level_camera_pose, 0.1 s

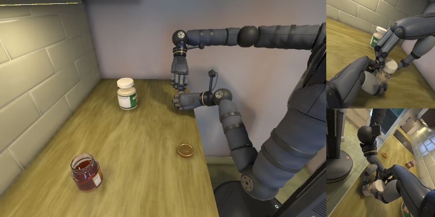R 94 341 678, 0 100 0, 0 0 -100, 32, tips 15 22 124, 21 70 126, 4 69 125, -13 63 122, -27 65 109. L 93 405 677, -22 52 83, 97 0 25, 37, tips 16 -20 124, 21 -71 125, 4 -72 125, -12 -69 121, -28 -67 109. Camera 450, 0 57 82, 100 -1 0
R523585419500600500500500400032t500500500i500500500m500500500r500500500l500500500 L523601419478552583597500525037t500500500i500500500m500500500r500500500l500500500

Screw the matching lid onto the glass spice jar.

R523585419500600500500500400018t500504499i499495499m501498499 L523602419478552583597500525022t499490498i499505499m500504499r500501500l500499500
